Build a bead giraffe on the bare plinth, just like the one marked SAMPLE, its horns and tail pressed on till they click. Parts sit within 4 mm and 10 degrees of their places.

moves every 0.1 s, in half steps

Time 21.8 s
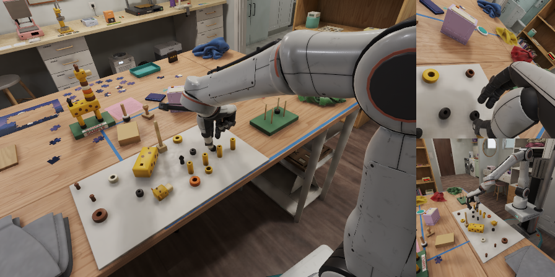C539 R496629413501600504524496597031t521539676i533591678m509592677r486557594l470555584e551523304

Rt500502500i501500500m500499500l500500501
Rt501505499i500498500m500497499r500501497l500501498
Rt500501500i500501500m500501500r501500500l501500500
Rt500499501r500500501l500500501
R504498500
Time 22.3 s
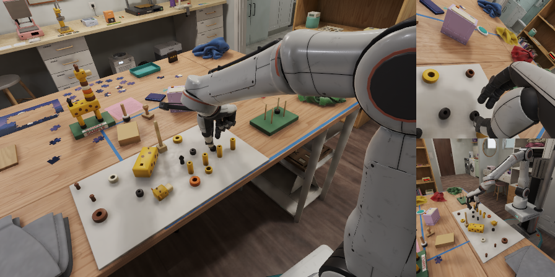C539 R496629413501600504524496597029t522542676i534592678m509592678r486557593l470555584e551523304

Rt500499500
Rl501500500
hold
hold
R502518502
R502536502498498500500
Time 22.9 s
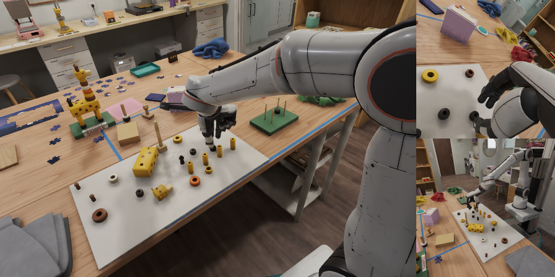C539 R496630414501600504524496597031t521541676i534592678m509593678r486557594l470556585e551524304

R502544502
R502536500
R502520498
hold
hold
Rt500503500i500496500m500495500
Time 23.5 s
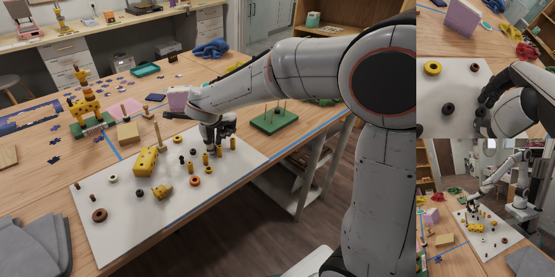C539 R496637414501600502523498597030t521541676i534592678m509593678r486557594l470556585e549524307

hold
Rt500503500i500496500m500495500
Rt500504500i500496500m500495500
Ri500496500m500495500
R502506500t500505500i500496500m500495500
